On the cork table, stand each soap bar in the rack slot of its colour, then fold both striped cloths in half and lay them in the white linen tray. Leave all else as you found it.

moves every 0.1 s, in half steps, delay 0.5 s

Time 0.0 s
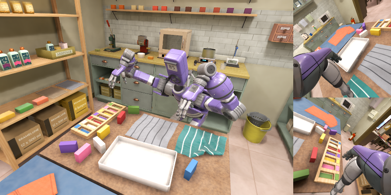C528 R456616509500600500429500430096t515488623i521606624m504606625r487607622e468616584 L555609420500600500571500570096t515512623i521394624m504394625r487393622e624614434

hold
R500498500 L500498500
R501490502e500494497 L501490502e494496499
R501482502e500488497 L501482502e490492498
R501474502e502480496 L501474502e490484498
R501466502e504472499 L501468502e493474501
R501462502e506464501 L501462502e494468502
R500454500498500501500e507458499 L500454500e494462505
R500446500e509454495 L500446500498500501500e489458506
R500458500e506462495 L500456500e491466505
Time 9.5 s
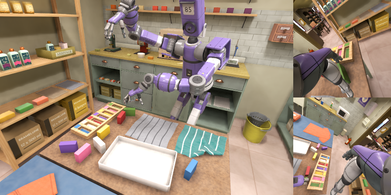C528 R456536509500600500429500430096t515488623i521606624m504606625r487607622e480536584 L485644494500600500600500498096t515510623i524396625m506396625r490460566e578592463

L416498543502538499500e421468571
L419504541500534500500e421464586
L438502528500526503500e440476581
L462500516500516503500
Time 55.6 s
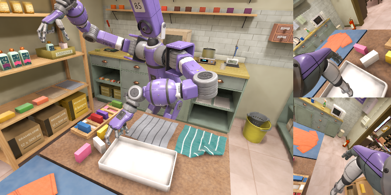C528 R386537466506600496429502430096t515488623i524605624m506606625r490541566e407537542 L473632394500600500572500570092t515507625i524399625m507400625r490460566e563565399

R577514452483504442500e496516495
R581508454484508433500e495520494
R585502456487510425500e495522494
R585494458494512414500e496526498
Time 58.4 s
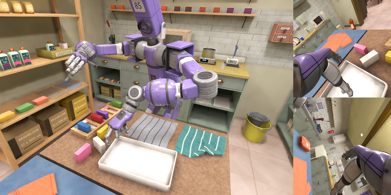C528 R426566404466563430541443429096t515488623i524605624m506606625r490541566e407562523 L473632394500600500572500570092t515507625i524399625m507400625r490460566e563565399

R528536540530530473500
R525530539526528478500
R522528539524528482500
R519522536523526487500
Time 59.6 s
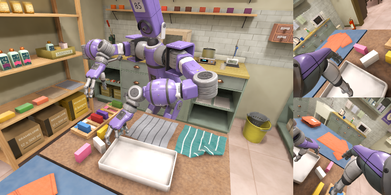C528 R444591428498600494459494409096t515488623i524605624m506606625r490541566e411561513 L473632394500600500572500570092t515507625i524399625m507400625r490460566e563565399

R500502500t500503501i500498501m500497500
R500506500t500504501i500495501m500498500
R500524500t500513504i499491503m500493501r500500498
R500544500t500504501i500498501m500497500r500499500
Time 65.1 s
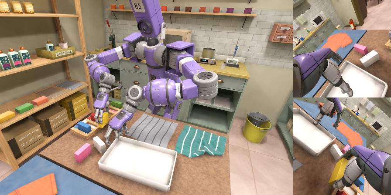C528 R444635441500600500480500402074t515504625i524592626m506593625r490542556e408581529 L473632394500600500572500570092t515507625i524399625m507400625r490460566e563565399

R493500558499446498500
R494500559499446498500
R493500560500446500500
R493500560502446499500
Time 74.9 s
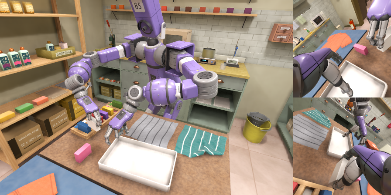C528 R433631428500600500580500441074t515502625i523592627m506591625r490542556e411573514 L473632394500600500572500570092t515507625i524399625m507400625r490460566e563565399

R493510511
R498504504
hold
hold
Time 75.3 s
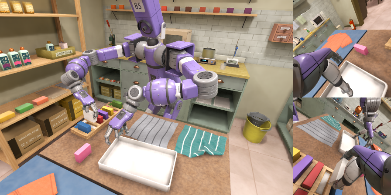C528 R423633445500600500587500451074t515502625i523592627m506591625r490542556e407574526 L473632394500600500572500570092t515507625i524399625m507400625r490460566e563564399

R500510500500498500500
R502524499
R502538499
R502544499
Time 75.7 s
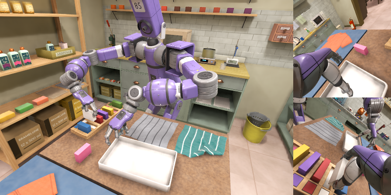C528 R422635447500600500588500452074t515502625i523592627m506591625r490542556e407574527 L473632394500600500572500570092t515507625i524399625m507400625r490460566e563565399

R502542499
R500536500
R500528500
R500520500t500536496r500501499e502504496
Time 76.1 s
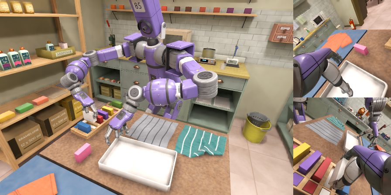C528 R422639447500600500588500453074t515502625i523592627m506591625r490542556e408577526 L473632394500600500572500570092t515507625i524399625m507400625r490460566e563565399

R500516500
R500510500
hold
R500500500
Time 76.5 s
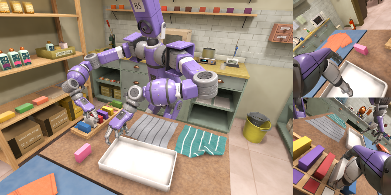C528 R422647447500600500588500453074t515502625i523592627m506591625r490542556e410581525 L473632394500600500572500570092t515507625i524399625m507400625r490460566e563565399

hold
hold
R500500500t500518500i500494501m500489499
Rt500500501i500499500m500499500
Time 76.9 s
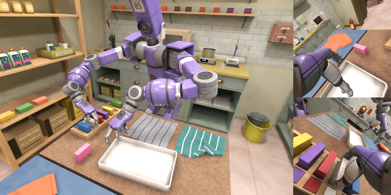C528 R422650447500600500588500453075t514502625i523592627m506591625r490543555e410582524 L473632393500600500572500570092t515507625i524399625m507400625r490460566e563565399

Rt500499500i500501500m500501500
Rt500499500i500502500m500502500
Rt500499500m500502500
Ri500502500m500502500
R500494500t500495500i500505499m500507500r500499502
R500482500t501494499i500508498m500510500r500499505
R500466497500502500500t501494499i500508498r500498508
R502452493500504500500t501496499r500498507
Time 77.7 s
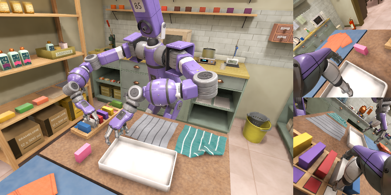C528 R422650447500600500588500453080t514499625i524594627m507593625r490543555e410582524 L473632394500600500572500570092t515507625i524399625m507400625r490460566e563565399

R502454480500514500500i500501500r500499505
R505474462500532500500r500499503
R508490444500546500500t500499500r500500502e502486483
R509498433500552500500e504486473
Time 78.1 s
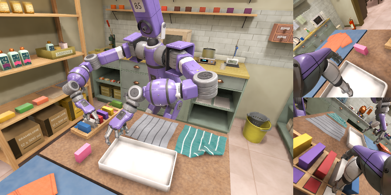C528 R422648447500600500588500453090t514495625i524599626m507600625r490542557e410581525 L473632394500600500572500570092t515507625i524399625m507400625r490460566e563565399

R510500427498556501500e506486469
R511500429498558501500
R511498429498558501500
R511500426498558501500
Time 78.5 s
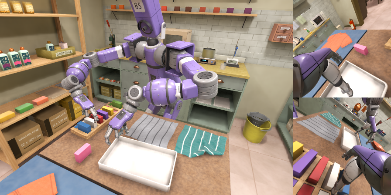C528 R422640443500600500582500442096t515491624i524604625m507604625r490540565e408577525 L473632394500600500572500570092t515507625i524399625m507400625r490460566e563565399

R510500424498558501500
R510500427498560501500
R510500427498560501500e536480434
R510500424498560501500e547488428
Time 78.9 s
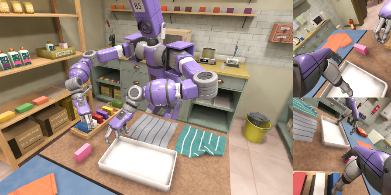C528 R425640428500600501552501415096t515490624i524603625m507604625r490540566e410574518 L473632393500600500572500570092t515507625i524399625m507400625r490460566e563565399

R510504427498558501500e555500426
R508514431498554501500
R507520445498544501500
R505522465501528502500
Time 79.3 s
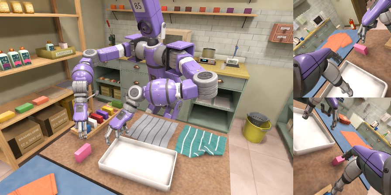C528 R427640412500600501511501401096t515490624i524603625m507604625r490540566e415570507 L473632393500600500572500570092t515507625i524399625m507400625r490460566e563565399

R500516484501514502500
hold
R500502500498502501500
hold
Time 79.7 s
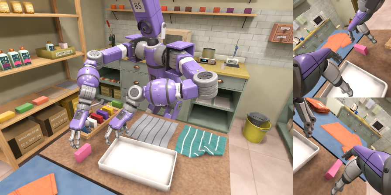C528 R429641397500600500469500405096t515490624i524603625m507604625r490540566e426570491 L473632393500600500572500570092t515507625i524399625m507400625r490460566e563565399

hold
hold
R499512498
R497524500500502500500
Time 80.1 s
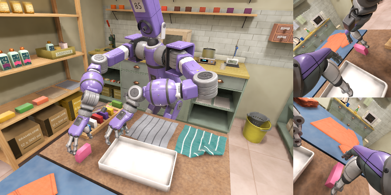C528 R430644392500600500457500410096t515490624i524603625m507604625r490540566e433573486 L473632394500600500572500570092t515507625i524399625m507400625r490460566e563565399

R500536500e513534497
R502540499t500502501i500498500m500497500e516542500
R500534500t500507502e514536499
R498522501500500500500t500502500i500499500m500498500e510522500
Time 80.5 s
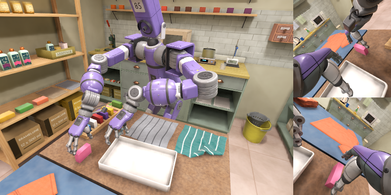C528 R430644392500600500456500410096t515490624i524603625m507604625r490540566e433573485 L473632394500600500572500570092t515507625i524399625m507400625r490460566e563565399

R500510500e506510501
R500504500e502504499
Re500502500
Rt500504500i500497500m500497500
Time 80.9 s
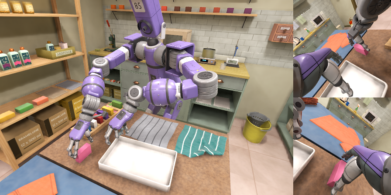C528 R430651392500600500456500410096t515490624i524602625m507604625r490540566e435579485 L473632394500600500572500570092t515507625i524399625m507400625r490460566e563565399

Rt500510500i500491500m500492500
Rt500513500i500488500m500488500
Rt500506500i500489500m500488500
Rt500501500i500501500m500499500
